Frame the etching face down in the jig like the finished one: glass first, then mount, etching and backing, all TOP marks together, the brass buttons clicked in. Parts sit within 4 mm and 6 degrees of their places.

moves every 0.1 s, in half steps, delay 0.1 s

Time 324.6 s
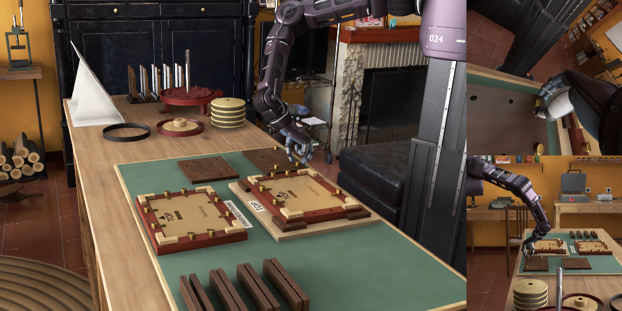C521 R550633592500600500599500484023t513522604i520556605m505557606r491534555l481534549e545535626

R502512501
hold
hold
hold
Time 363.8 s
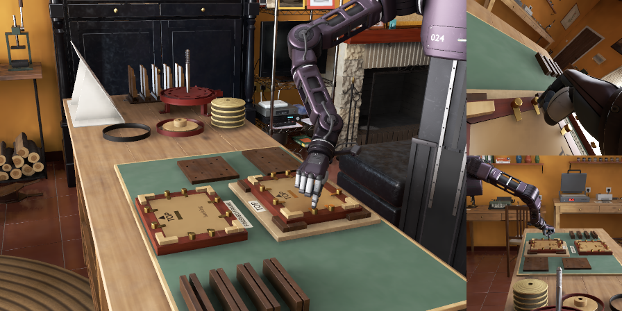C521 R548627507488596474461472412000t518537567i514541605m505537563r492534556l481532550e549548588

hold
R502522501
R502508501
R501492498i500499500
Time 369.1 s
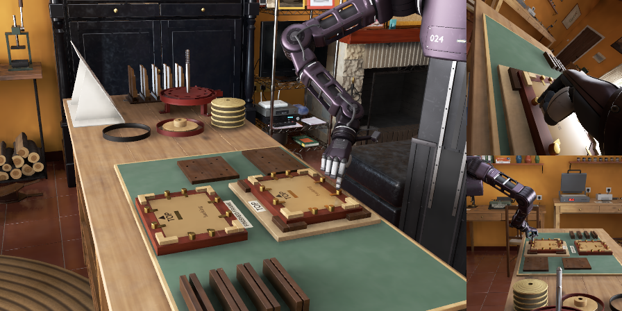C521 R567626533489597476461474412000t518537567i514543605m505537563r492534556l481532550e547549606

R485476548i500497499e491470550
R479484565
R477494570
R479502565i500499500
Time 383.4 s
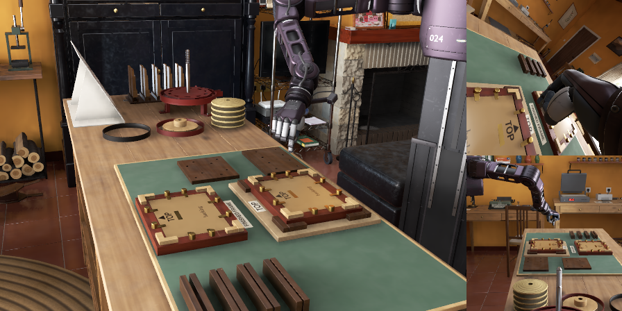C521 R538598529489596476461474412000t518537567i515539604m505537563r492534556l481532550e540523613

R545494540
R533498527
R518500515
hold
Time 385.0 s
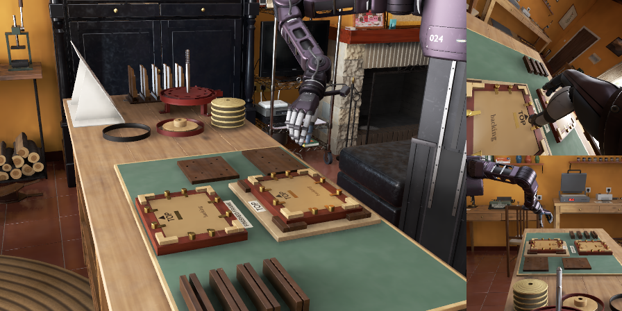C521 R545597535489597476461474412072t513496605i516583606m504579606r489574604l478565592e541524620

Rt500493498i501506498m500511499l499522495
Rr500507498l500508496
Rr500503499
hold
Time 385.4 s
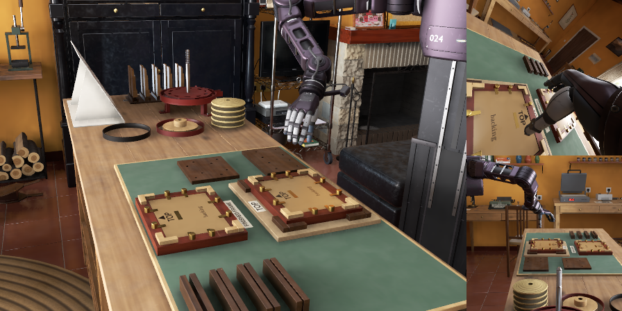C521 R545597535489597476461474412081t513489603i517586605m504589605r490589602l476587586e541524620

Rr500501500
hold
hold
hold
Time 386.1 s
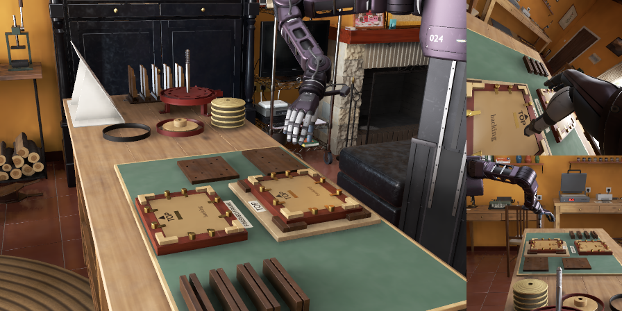C521 R545597535489597476461474412081t513489603i517587605m504590605r490590602l476588586e541524620

hold
hold
hold
hold
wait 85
done
